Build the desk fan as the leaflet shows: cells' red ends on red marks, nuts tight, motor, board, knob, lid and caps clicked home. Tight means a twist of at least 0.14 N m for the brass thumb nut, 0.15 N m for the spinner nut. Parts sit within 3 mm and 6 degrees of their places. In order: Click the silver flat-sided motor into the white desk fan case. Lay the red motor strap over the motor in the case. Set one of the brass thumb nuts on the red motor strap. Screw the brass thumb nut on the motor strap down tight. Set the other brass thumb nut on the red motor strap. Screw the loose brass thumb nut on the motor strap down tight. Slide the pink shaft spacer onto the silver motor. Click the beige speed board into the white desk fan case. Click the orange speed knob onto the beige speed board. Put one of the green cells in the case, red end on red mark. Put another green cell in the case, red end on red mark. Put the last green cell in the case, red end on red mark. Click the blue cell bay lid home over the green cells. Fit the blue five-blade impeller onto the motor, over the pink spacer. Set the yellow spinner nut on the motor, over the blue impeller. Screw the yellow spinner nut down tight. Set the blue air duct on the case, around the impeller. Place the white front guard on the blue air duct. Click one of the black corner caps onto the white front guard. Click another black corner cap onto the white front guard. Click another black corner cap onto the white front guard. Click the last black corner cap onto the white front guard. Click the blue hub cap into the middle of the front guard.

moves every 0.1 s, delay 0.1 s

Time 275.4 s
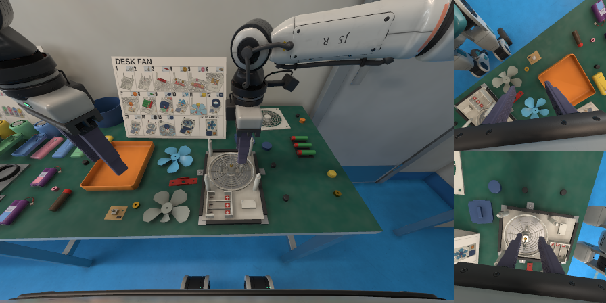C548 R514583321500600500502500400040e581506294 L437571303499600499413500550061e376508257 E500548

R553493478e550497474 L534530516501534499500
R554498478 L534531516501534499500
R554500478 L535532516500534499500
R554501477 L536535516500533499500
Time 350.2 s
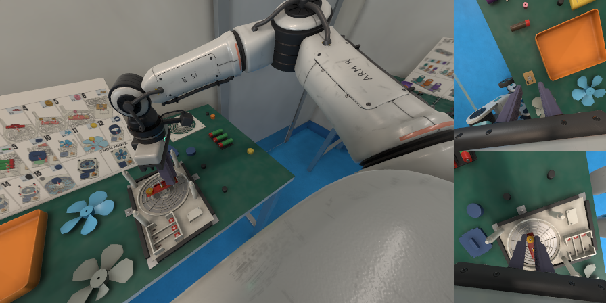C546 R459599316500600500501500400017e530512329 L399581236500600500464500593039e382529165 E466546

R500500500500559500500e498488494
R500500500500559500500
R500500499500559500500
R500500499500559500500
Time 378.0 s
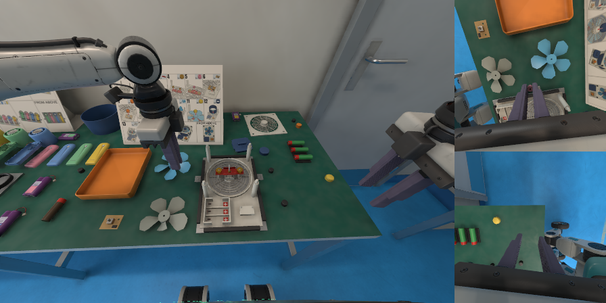C546 R584580293500600500488500401040e637528242 L468587320499600499501501600012e399518286 E499546

L559500509500498499500e550498522
L557501509500498499500e551499518
L553502508501498499500
L540506506
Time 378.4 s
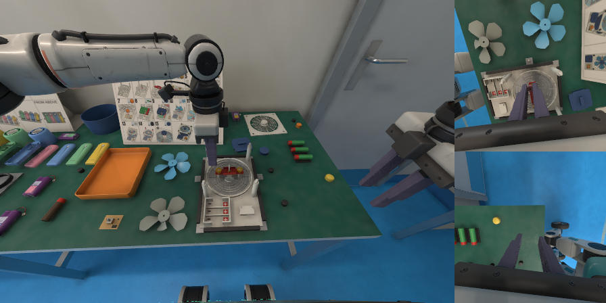C546 R583580293500600500488500401040e637527242 L494587324500600499498501600012e421517296 E499546

L525509504
L511507502
hold
hold
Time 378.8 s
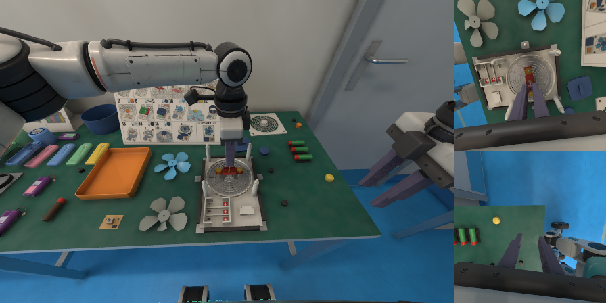C546 R584580293500600500488500401040e637527242 L503590325500600500497500600012e433519299 E499546

hold
hold
L500501500500500501500
L500502500
L500504500
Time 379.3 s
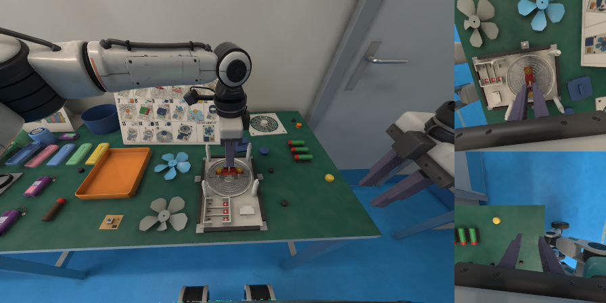C546 R584580293500600500488500401040e637528242 L503590325500600500497500600012e433519299 E499546

L499505500
L499506500
L500506500
L500506500
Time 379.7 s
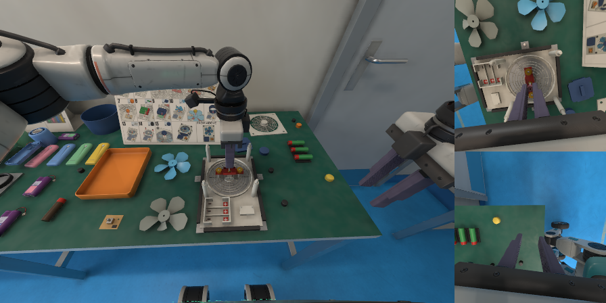C546 R584580293500600500488500401040e637528242 L503592325500600500497500600012e433520299 E499546

L500506500
L500505500
L500505500
L500505500
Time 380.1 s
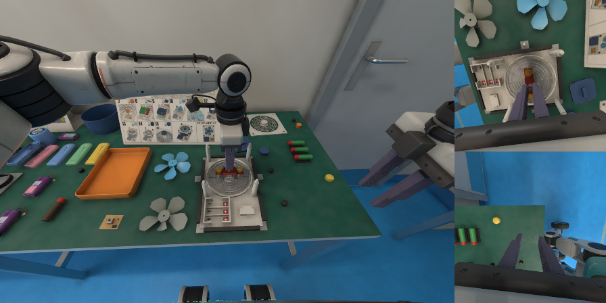C546 R584580293500600500488500401040e637528242 L503594325500600500497500600012e433521299 E499546

L500506500
L500506500
L500506500
L500505500
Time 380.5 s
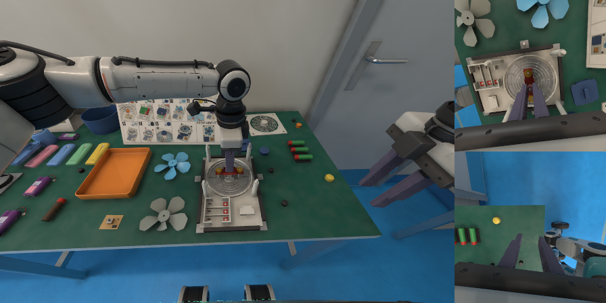C546 R584580293500600500488500401040e637528242 L503597325500600500497500600012e433522300 E499546

L500505500
L500506500e501499500
L500506500
hold
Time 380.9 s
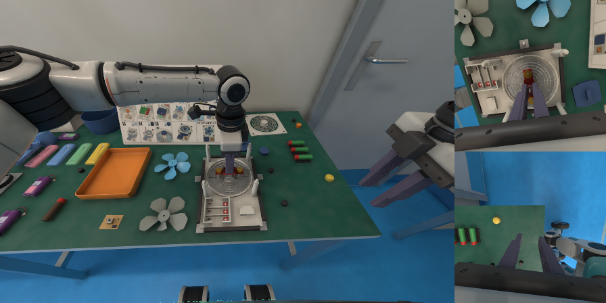C546 R584580293500600500488500401040e637528242 L503599325500600500497500600012e433523300 E499546

L500500500
hold
hold
hold
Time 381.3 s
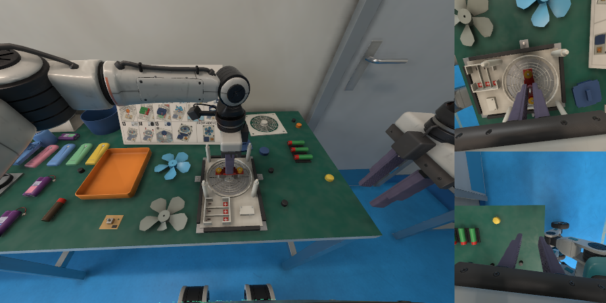C546 R584580293500600500488500401040e637528242 L503599325500600500497500600012e433523300 E499546

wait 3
E510500
E535500
E568500
E597500
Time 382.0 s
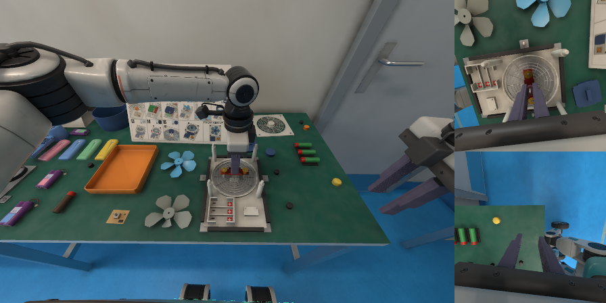C546 R588580286500600500480500402040e638528231 L511599324500600500505500600012e439523305 E503546

E612500
E607500
E584500
hold
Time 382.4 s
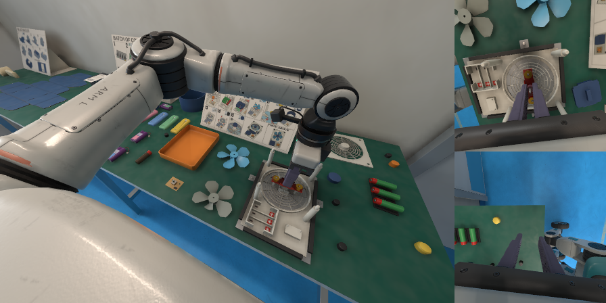C546 R604580242500600500439500421040e624528171 L551599311500600500548500588012e478523325 E530546

hold
hold
hold
hold
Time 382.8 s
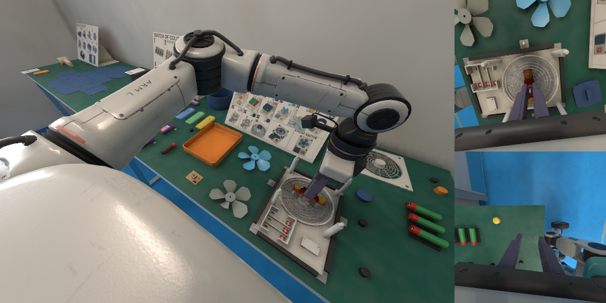C546 R605580230500600500430500429040e616528157 L561599304500600500559500581012e490523327 E536546

hold
hold
L500501500500500500511
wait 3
L500496501500500500517
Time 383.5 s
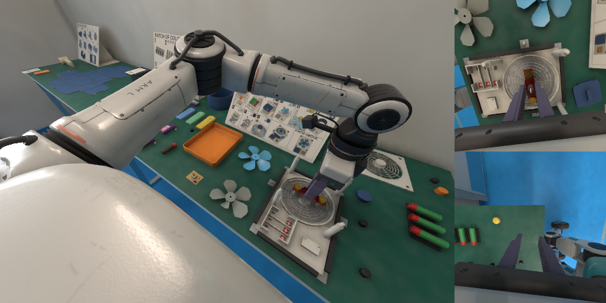C546 R605580229500600500430500429040e616528157 L561599304500600500559500581023e490523327 E537546

L497483502
L489471503
L472468506
L456473510e458483515
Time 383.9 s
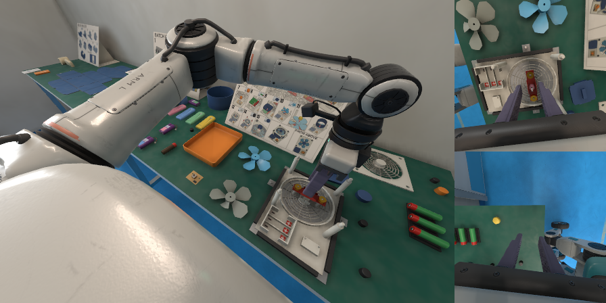C546 R605580229500600500430500429040e616528157 L557591305500600500559500581040e487520328 E537546

L446482514500501500500e447488517
L441491514e443495515
L440497515e441501512
L439500515e441504507
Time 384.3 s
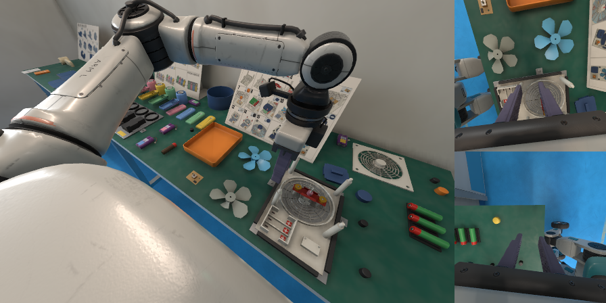C546 R605580229500600500430500429040e616528157 L534584311501600500559499581040e465515335 E537546

L439500515500501502500
R500500500 L439500514
L439501514499501501500
L439502515499501501500
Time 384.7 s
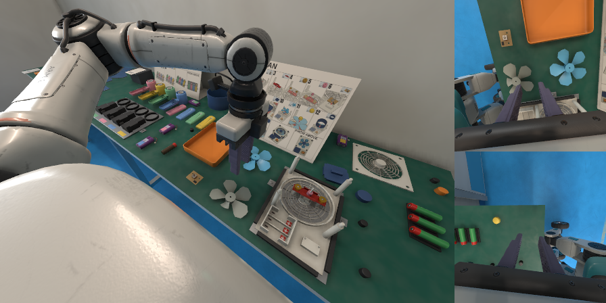C546 R605580229500600500430500429040e616528156 L507584317501600500560499580040e438518336 E537546

L440506515500501501500
L443512514
L449524512500501501500
L459532510
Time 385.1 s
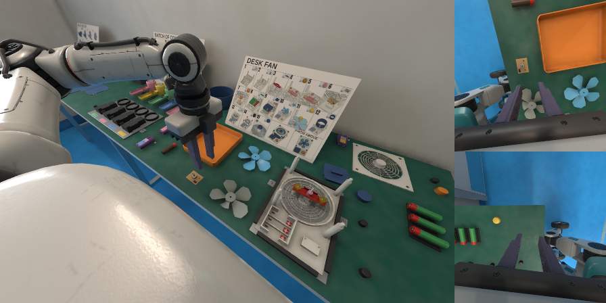C546 R605580230500600500430500429040e616528157 L482588323501600500561499579040e409527327 E537546

L476533505
L491528502
L498515501
L499504500500500501500
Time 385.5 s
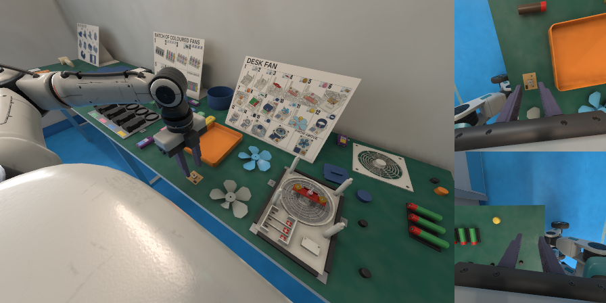C546 R605580229500600500430500429040e616528157 L473601325500600500562500579040e398534319 E537546

hold
hold
L500510501500500500488
L500521501
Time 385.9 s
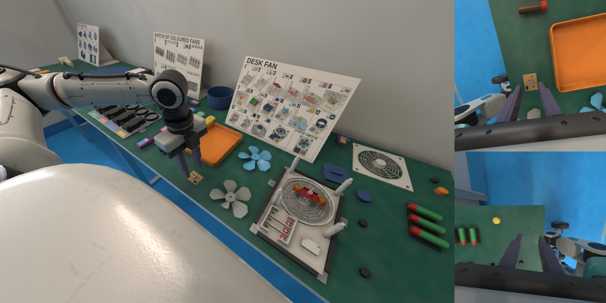C546 R605580230500600500430500429040e616528157 L473601325500600500562500579040e398534320 E537546

L500523501500499500500
L500518501
L500510500
hold
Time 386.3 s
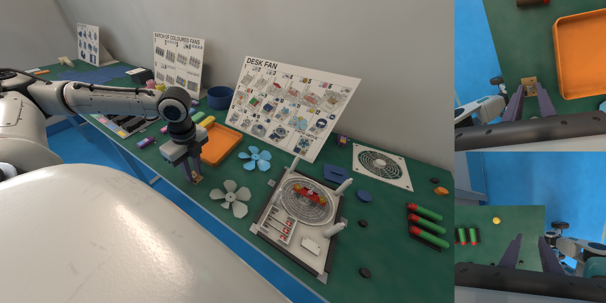C546 R605580230500600500430500429040e616528157 L473610326500600500561500579028e399536320 E537546

hold
L500500500500500500472
hold
L500500500
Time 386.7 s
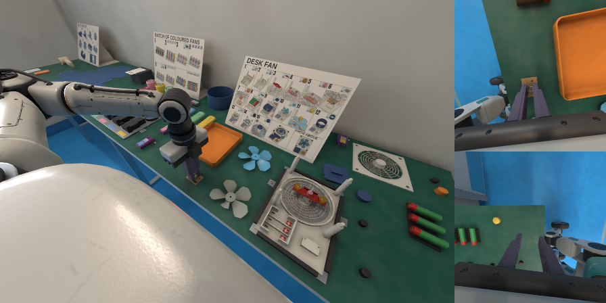C546 R605580230500600500430500429040e616528157 L473610326500600500561500579013e399536320 E537546

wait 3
L502485498
L507471495e505490503
L522468486e520484516
L536473477e536480526
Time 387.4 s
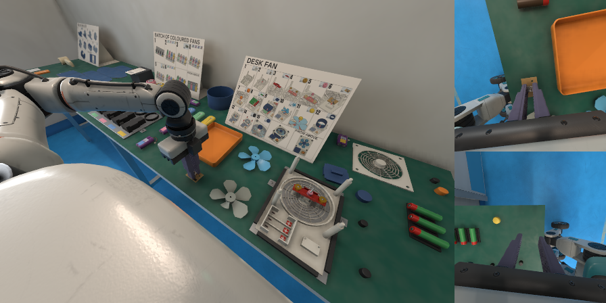C546 R605580229500600500430500429040e616528157 L474604325500600500561500579013e399534320 E537546

L545482470
L549490467
L551496466499499499500
L552500466
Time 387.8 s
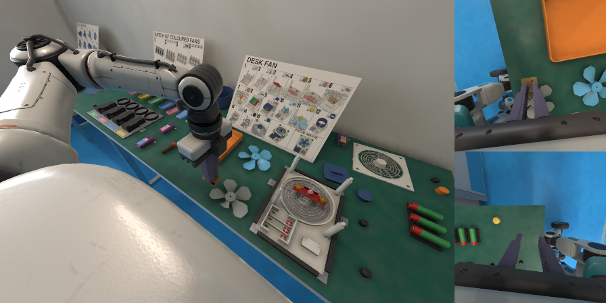C546 R605579229500600500430500429040e616527157 L493595313499600501561500579013e421524333 E537546

L552501466499499499500
L552500466e571489502
L552500466500499499500e568490496
L552501466e566493489
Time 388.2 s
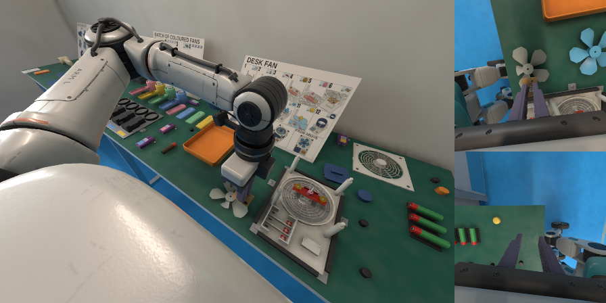C546 R605580230500600500430500429040e616527157 L515595298499600500560501580013e453519337 E537546

L552502466
L552502466499499498500
L551505467
L547509471e547506475
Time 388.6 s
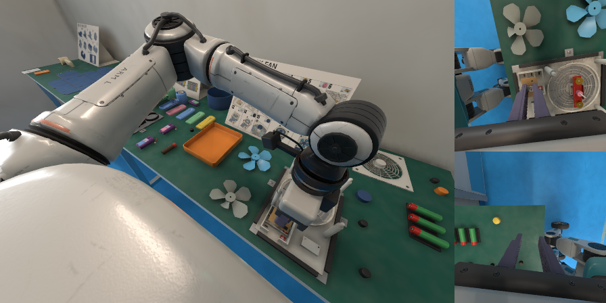C546 R605580229500600500430500429040e616528157 L537596283499600501559500581013e481518330 E537546

L534515480e533506480
L520519489e519511489
L509513496e507509497
hold
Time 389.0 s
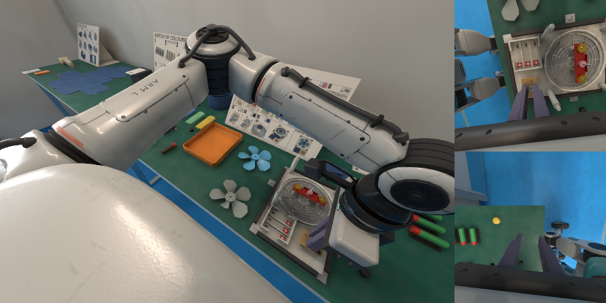C546 R605580230500600500430500429040e616528157 L552601273499600500559500581013e497521322 E537546

L500501500
hold
hold
hold
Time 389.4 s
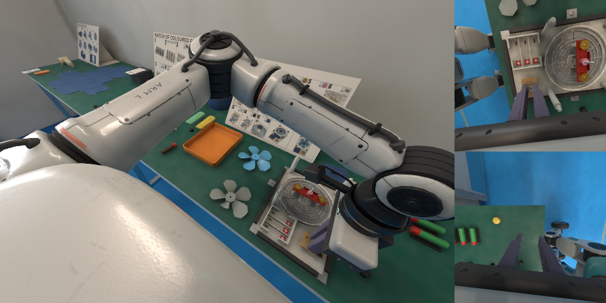C546 R605580230500600500430500429040e616528157 L553603273500600500558500581013e497522322 E537546

L500501501501500502500
L500502501503500505500
L500503500504500505500
L501503500
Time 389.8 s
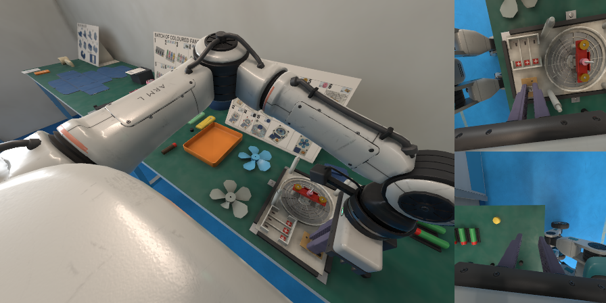C546 R605580229500600500430500429040e616528157 L553603273496600503559500581013e499522320 E537546

L500503501
L500504501
L500504500
L500504500
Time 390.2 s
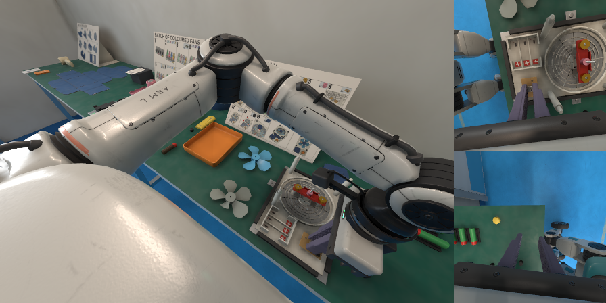C546 R605580230500600500430500429040e616528157 L553605273495600504559500581013e501523319 E537546

L500505500
L500500500
hold
hold
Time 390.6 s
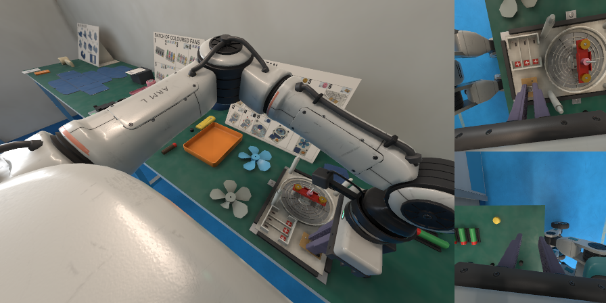C546 R605580230500600500430500429040e616528157 L553605273495600504558500581013e501523319 E537546

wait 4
L500502499
L499503499500501501500
L500503499
hold
L501502500
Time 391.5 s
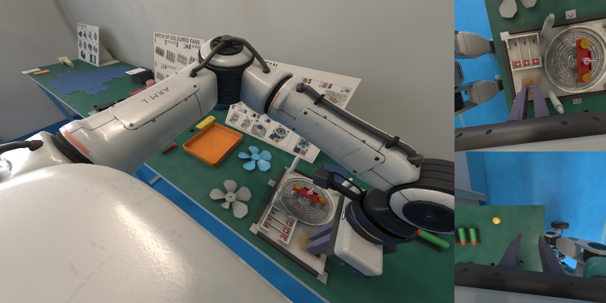C546 R605580230500600500430500429040e616528157 L553605273494600504559500581013e501523319 E537546

hold
L501502501
L500502501
L499502501
L499502500
L499502499
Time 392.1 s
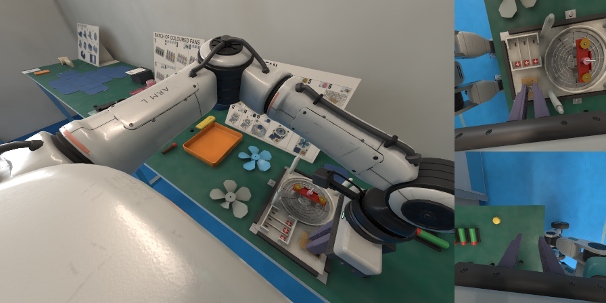C546 R605580230500600500430500429040e616528157 L553605273495600504559500581013e501523319 E537546

hold
hold
L500503500
hold
L500504500
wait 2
L500506500
L500508500
L500510500
L500512500
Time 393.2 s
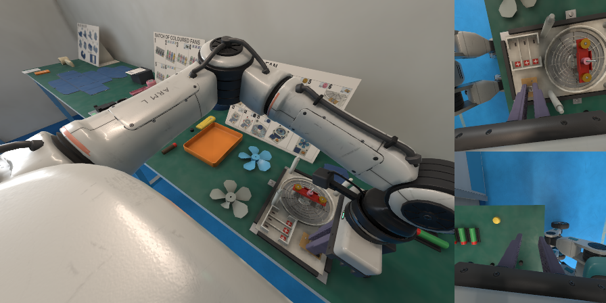C546 R605580230500600500430500429040e617528157 L553605273495600504559500581013e501523319 E537546

hold
hold
L500512500
L500513500
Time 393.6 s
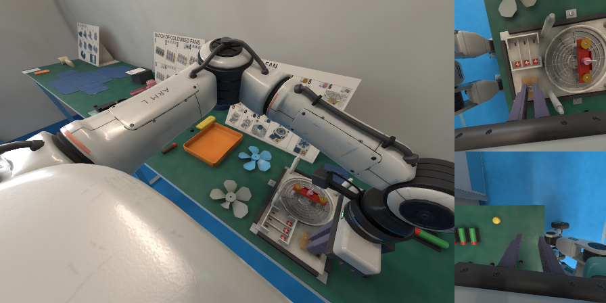C546 R605580230500600500430500429040e617528157 L553605273495600503559500581013e501524319 E537546

L500514500
L500515500
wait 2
L500509500
L500503500501500501511
L500502500
hold
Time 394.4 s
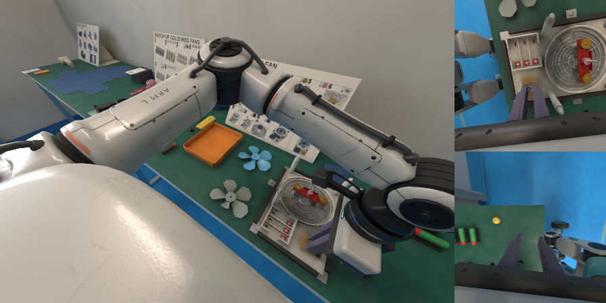C546 R605580229500600500430500429040e617528157 L553605273495600503559501581013e501524319 E537546

hold
hold
hold
L498500498
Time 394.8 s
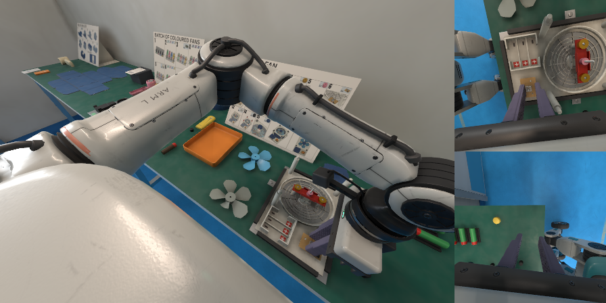C546 R605580230500600500430500429040e616528157 L553605273495600504559500581023e501524319 E537546

L498489499
L498475501500500500516
L493462505e488478504
L485456510e479475509
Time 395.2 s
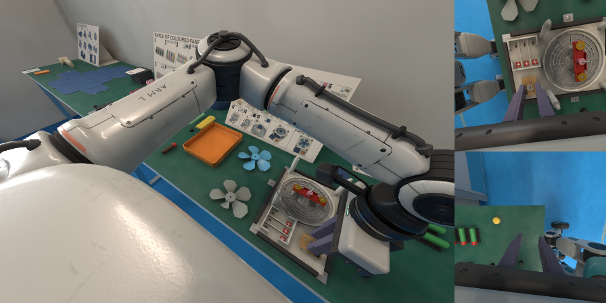C546 R605580230500600500430500429040e616528157 L552600273494600504559500581024e500521319 E537546

L474461517499500499500e468479516
L465470524
L458481529
L455491531499500500500
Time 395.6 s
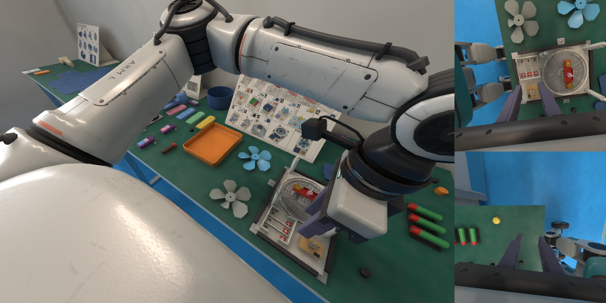C546 R605580229500600500430500429040e616528157 L542583280496600503559500581040e486512326 E537546

L454497532
L453500532e443506516
L453501532500500500500e439507511
L453501532499500500500e436510506
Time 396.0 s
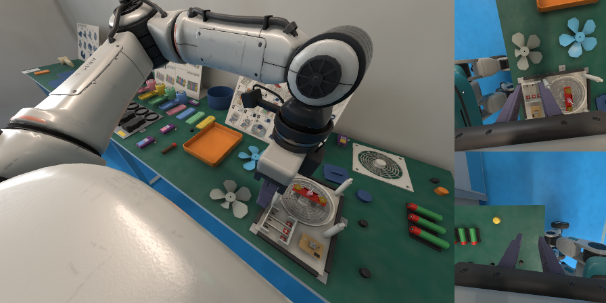C546 R605580229500600500430500429040e616528156 L522580294497600502559500581040e462514335 E537546

L453501532
L453501532
L453501532500500500500
L453501533
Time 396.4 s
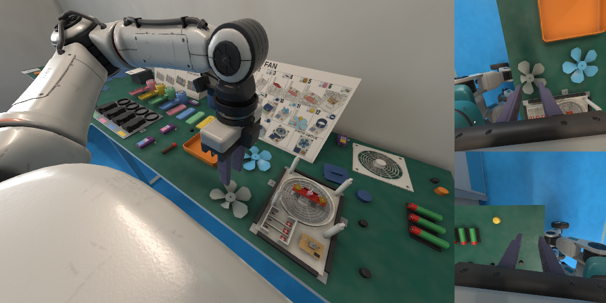C546 R605580229500600500430500429040e616528156 L501580308498600501559500581040e433519335 E537546

L453501533499500500500
L455501531
L460501527
L468500522
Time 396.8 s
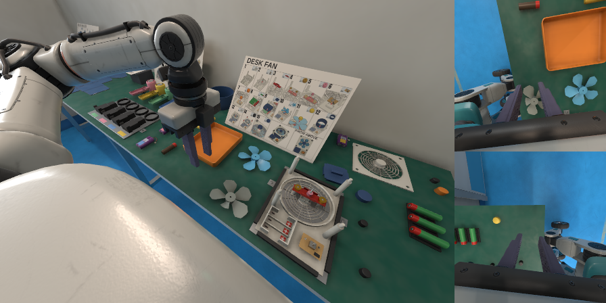C546 R605580229500600500430500429040e616528156 L481580322500600500559500581040e408528326 E537546

L482500513
L494501505
hold
hold
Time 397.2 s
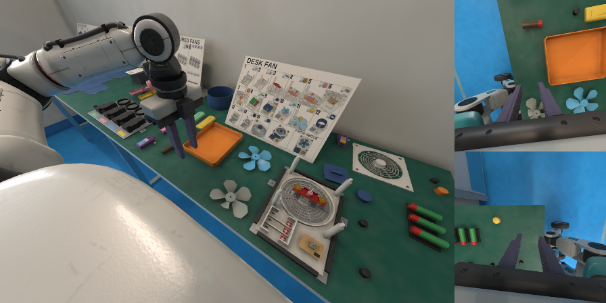C546 R605580230500600500430500429040e616528157 L472580328500600500559500581040e400531321 E537546

L500500500500500500500 B500500501
B501500507
B503500520
R500500501 B506500534
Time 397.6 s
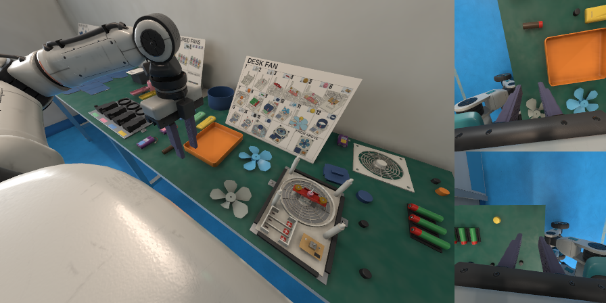C546 R605580230500600500430500429040e616528157 L472580328499600500559500581040e400531321 E537546

L499500500 B508500547
R500500501 B509501557
L499500500 B510501565
B511501571
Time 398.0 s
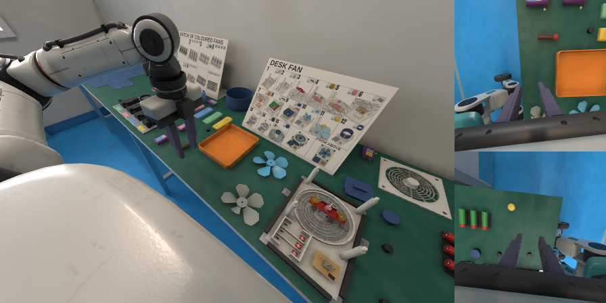C546 R605580230500600500430500429040e616527157 L472580328499600500559500581040e400531321 E537546

R500500501 B512501573
B511501571
B510500567
B509500560
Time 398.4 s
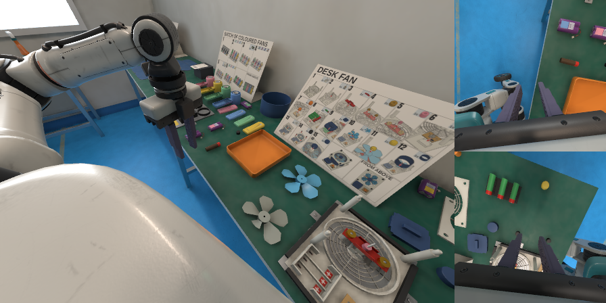C546 R605580230500600500430500429040e617527157 L472580328500600500559500581040e400531320 E537546

B508500551
R500500499 B507500539
B504500526
L501500500 B502500512
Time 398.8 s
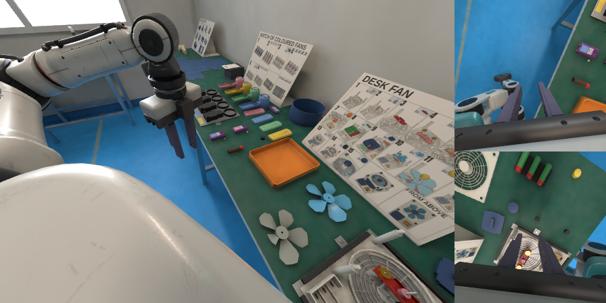C546 R605580230500600500430500429040e617527157 L472580328500600500559500581040e400531320 E537546

R500500499 L501500500
hold
hold
hold
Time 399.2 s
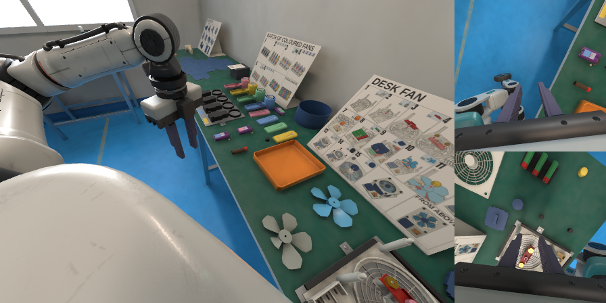C546 R605580230500600500430500429040e616527157 L472580328499600500559500581040e400531321 E537546

hold
E489500
E466500
E435500
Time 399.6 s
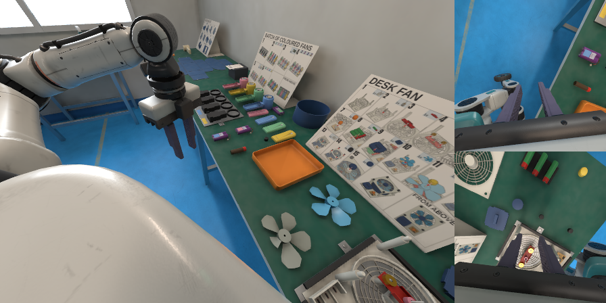C546 R605580232500600500432500427040e618527159 L470580327499600500557500582040e398531319 E535546

E404500
E377500
E357500
E347500
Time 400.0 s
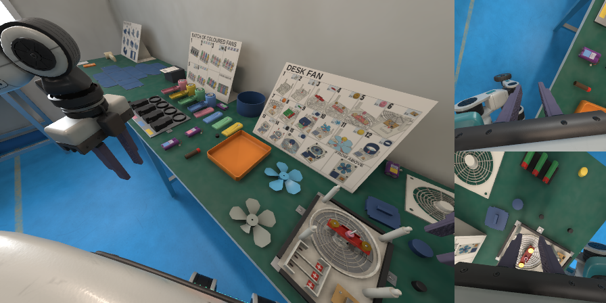C546 R595580274500600500468500405040e637527214 L433580306499600500518500598040e371531268 E511546

E347500
E358500
E378500
E407500
